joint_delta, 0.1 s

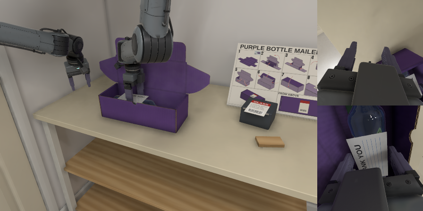R joints -5 -3 -46 79 24 -77 111, 284 22 91, 0 0 -100, -100 -3 0, 85. L joints -36 17 -19 113 30 -65 49, 225 273 132, 18 18 -97, 79 -61 3, 60. Torso joints 762. Base. Camera -533 -510 567, 78 40 -47, 44 -90 -3

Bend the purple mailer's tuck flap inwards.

R500511487528511478500500 B500500500
